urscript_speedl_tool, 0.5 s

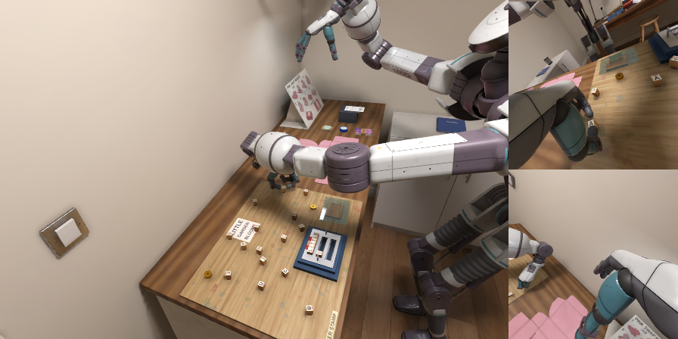R 239 269 1203, 0 100 0, -98 0 18, 119, tips 21 -14 152, 30 130 154, 6 130 155. L 69 753 957, 0 100 0, -100 0 -7, 10, tips 24 -37 133, 26 -80 135, 9 -55 93. Base. Camera 1644, -5 56 83, 100 8 0

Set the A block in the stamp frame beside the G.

speedl(in_tool([0.000, 0.000, 0.000, 0.00, 0.00, 0.00]), a=5) # right
rq_move(0) # right
set_thumb([0.000, 0.000, 0.000]) # right
set_index([0.000, 0.000, 0.000]) # right
set_middle([0.000, 0.000, 0.000]) # right
speedl(in_tool([0.000, 0.000, 0.000, 0.00, 0.00, 0.00]), a=5) # left
rq_move(251) # left
set_thumb([0.000, -0.010, 0.000]) # left
set_index([0.002, 0.015, 0.000]) # left
set_middle([0.000, 0.000, 0.000]) # left
set_base([0.000, 0.000, 0.000])
